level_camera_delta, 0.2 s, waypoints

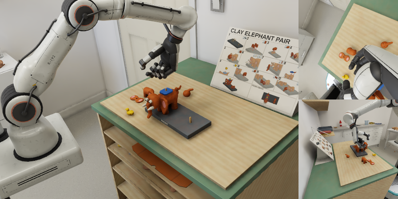R -86 545 1126, -83 47 -30, 25 80 54, 23, tips 23 35 155, 24 98 156, 8 62 105, -14 57 94, -30 55 85. Base. Camera 730, -6 52 85, 99 11 0

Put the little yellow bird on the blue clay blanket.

R472505512476526501499t500500499i500500500m500500500r500500500l500500500 B500500500
